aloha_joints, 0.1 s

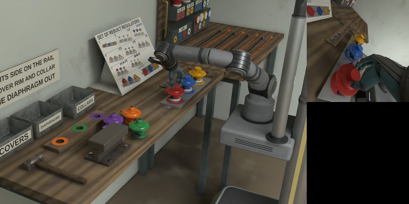R joints 100 -54 98 87 17 96 106, 418 114 85, 0 -1 -100, -32 -95 1, 28, tips 6 18 104, 21 59 105, 6 60 105. Torso joints 405. Base. Camera -254 1806 850, 38 -82 -42, -90 -43 4
[1.738, -0.941, 1.712, 1.516, 0.304, 1.678, 1.853, 0.35, 0.006, 0.018, 0.104, 0.021, 0.059, 0.105, 0.006, 0.060, 0.105, 0.405, 0.000, 0.000, 0.000]

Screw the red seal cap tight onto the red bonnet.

[1.705, -0.923, 1.703, 1.544, 0.287, 1.633, 1.807, 0.39, 0.007, 0.016, 0.104, 0.021, 0.061, 0.105, 0.006, 0.062, 0.105, 0.405, 0.000, 0.000, 0.000]
